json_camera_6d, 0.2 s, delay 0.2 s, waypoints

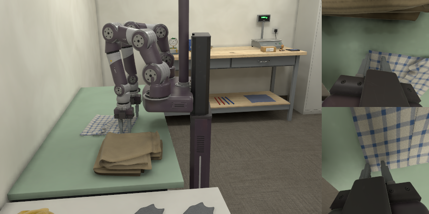R -163 46 1714, 2 95 32, -99 -1 10, 32. L -184 122 1483, 3 95 31, -99 0 12, 32. Base. Camera 759, -2 -95 -32
{"right": {"position": [-0.163, 0.046, 1.714], "rotation": [-0.103, 0.322, -0.941, -0.995, -0.015, 0.104], "gripper": 0.032}, "left": {"position": [-0.184, 0.122, 1.483], "rotation": [-0.113, 0.314, -0.943, -0.993, -0.004, 0.118], "gripper": 0.032}, "base": [0.000, 0.000, 0.000]}

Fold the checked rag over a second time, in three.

{"right": {"position": [-0.163, 0.053, 1.717], "rotation": [-0.103, 0.322, -0.941, -0.995, -0.015, 0.103], "gripper": 0.032}, "left": {"position": [-0.184, 0.128, 1.485], "rotation": [-0.105, 0.324, -0.940, -0.994, -0.001, 0.110], "gripper": 0.032}, "base": [0.000, 0.000, 0.000]}
